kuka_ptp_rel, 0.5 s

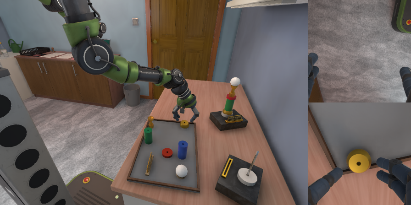R joints 31 -1 72 -37 -45 -104, 418 -456 57, 15 4 -99, -13 99 2, 54, tips 0 -36 145, 12 35 147, -12 35 147. L joints 7 51 19 -4 -110 -7, 632 291 222, 0 0 -100, -100 0 0, 126, tips 0 75 145, 12 -74 147, -12 -74 147. Torso joints 803. Base. Camera -232 -612 535, 77 39 -50, 44 -90 -2

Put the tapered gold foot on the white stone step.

R: PTP_REL {A1 1.11, A2 -0.68, A3 0.61, A4 2.70, A5 3.61, A6 -5.70}
R: GRIP(53.4)
L: PTP_REL {A1 0.01, A2 -0.16, A3 0.34, A4 -0.01, A5 -0.18, A6 -0.02}
